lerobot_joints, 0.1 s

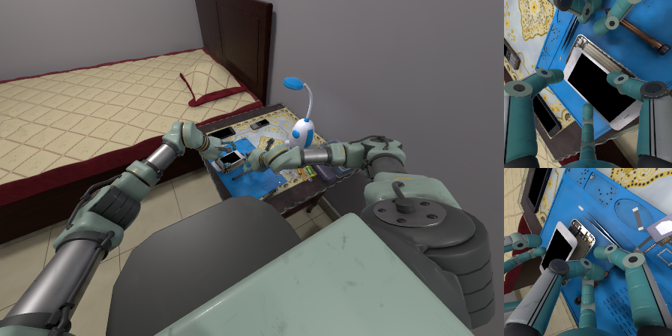R joints 46 57 -72 121 39 -70 -95, 526 -253 34, 70 12 -71, -70 -12 -71, 18, tips 0 15 123, 15 9 146, -15 9 147. L joints 65 -4 -70 56 -128 72 -169, 584 -179 50, 11 -55 -83, -92 25 -29, 64, tips 0 38 147, 39 -22 146, -32 -19 149. Torso joints 70. Camera 92 -38 598, 55 -30 -78, -47 -88 0
{"right_j1.pos": 45.7, "right_j2.pos": 57.5, "right_j3.pos": -72.3, "right_j4.pos": 121.2, "right_j5.pos": 39.0, "right_j6.pos": -70.3, "right_j7.pos": -95.4, "right_grip.pos": 12, "right_thumb_x.pos": 0.0, "right_thumb_y.pos": 15.5, "right_thumb_z.pos": 123.5, "right_index_x.pos": 15.4, "right_index_y.pos": 9.0, "right_index_z.pos": 146.5, "right_middle_x.pos": -14.8, "right_middle_y.pos": 8.7, "right_middle_z.pos": 146.6, "left_j1.pos": 65.2, "left_j2.pos": -3.6, "left_j3.pos": -69.9, "left_j4.pos": 56.5, "left_j5.pos": -127.6, "left_j6.pos": 72.4, "left_j7.pos": -168.9, "left_grip.pos": 45, "left_thumb_x.pos": 0.0, "left_thumb_y.pos": 37.7, "left_thumb_z.pos": 146.9, "left_index_x.pos": 38.9, "left_index_y.pos": -22.5, "left_index_z.pos": 146.5, "left_middle_x.pos": -32.4, "left_middle_y.pos": -18.9, "left_middle_z.pos": 148.6, "t1.pos": 69.8}

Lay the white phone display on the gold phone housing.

{"right_j1.pos": 45.4, "right_j2.pos": 55.8, "right_j3.pos": -72.4, "right_j4.pos": 119.6, "right_j5.pos": 38.2, "right_j6.pos": -70.6, "right_j7.pos": -94.9, "right_grip.pos": 12, "right_thumb_x.pos": 0.0, "right_thumb_y.pos": 16.5, "right_thumb_z.pos": 121.5, "right_index_x.pos": 15.2, "right_index_y.pos": 8.9, "right_index_z.pos": 146.4, "right_middle_x.pos": -15.0, "right_middle_y.pos": 9.1, "right_middle_z.pos": 146.7, "left_j1.pos": 65.2, "left_j2.pos": -3.6, "left_j3.pos": -69.9, "left_j4.pos": 56.4, "left_j5.pos": -127.6, "left_j6.pos": 72.4, "left_j7.pos": -169.0, "left_grip.pos": 42, "left_thumb_x.pos": 0.0, "left_thumb_y.pos": 35.9, "left_thumb_z.pos": 146.6, "left_index_x.pos": 39.1, "left_index_y.pos": -22.1, "left_index_z.pos": 146.7, "left_middle_x.pos": -29.4, "left_middle_y.pos": -15.8, "left_middle_z.pos": 147.4, "t1.pos": 69.8}
